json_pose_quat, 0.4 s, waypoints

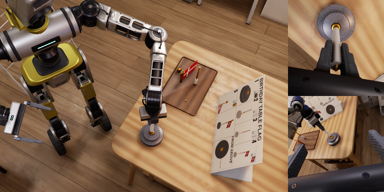R 400 -146 408, 52 75 -40, 70 -65 -30, 110. L 500 263 166, 0 0 -100, 37 93 0, 15. Camera 982 -79 1434, -42 26 -87, 51 86 1
{"right": {"position": [0.400, -0.146, 0.408], "rotation": [0.331, -0.795, -0.259, -0.436], "gripper": 0.110}, "left": {"position": [0.500, 0.263, 0.166], "rotation": [0.001, 0.189, 0.982, 0.000], "gripper": 0.015}}

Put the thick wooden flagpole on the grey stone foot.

{"right": {"rotation": [0.331, -0.796, -0.259, -0.437]}, "left": {"position": [0.501, 0.263, 0.166], "gripper": 0.030}}
